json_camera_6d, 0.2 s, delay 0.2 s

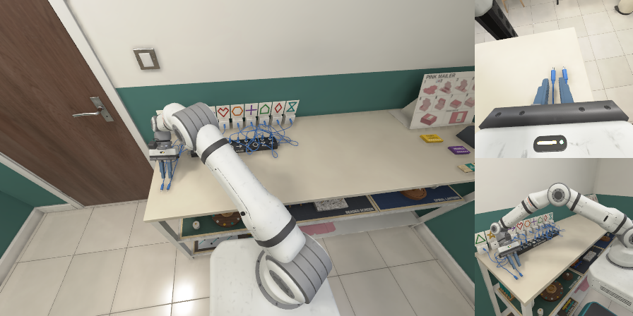R -313 77 768, 3 98 17, -100 3 -3, 19. Base. Camera 687, 0 -65 -76
{"arm": {"position": [-0.313, 0.077, 0.768], "rotation": [0.036, 0.171, -0.985, -0.999, 0.035, -0.030], "gripper": 0.019}, "base": [0.000, 0.000, 0.000]}

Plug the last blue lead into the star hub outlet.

{"arm": {"position": [-0.310, 0.102, 0.767], "rotation": [-0.022, 0.171, -0.985, -1.000, -0.022, 0.018], "gripper": 0.019}, "base": [0.000, 0.000, 0.000]}
